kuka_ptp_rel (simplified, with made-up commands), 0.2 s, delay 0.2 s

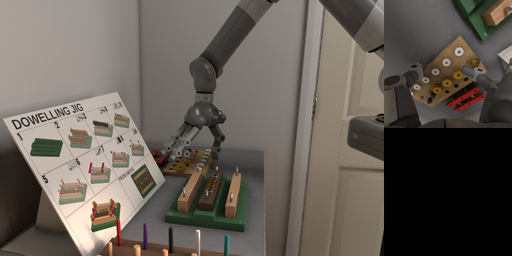R joints 24 37 -15 105 6 45 -83, 510 -310 916, 5 2 -100, 93 36 5, 73, tips 0 -58 176, 30 125 157, 0 38 167, -30 125 157. Torso joints 798. Base. Camera 743 673 1243, -20 -95 -23, -98 20 2

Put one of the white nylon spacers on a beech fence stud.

PTP_REL {A1 0.01, A2 0.07, A3 0.01, A4 -0.10, A5 -0.03, A6 0.06, A7 0.01}
GRIP(41.2)
SET_thumb({thumb_x 0.0, thumb_y 7.3, thumb_z -10.3})
SET_middle({middle_x 0.0, middle_y -4.3, middle_z 0.0})
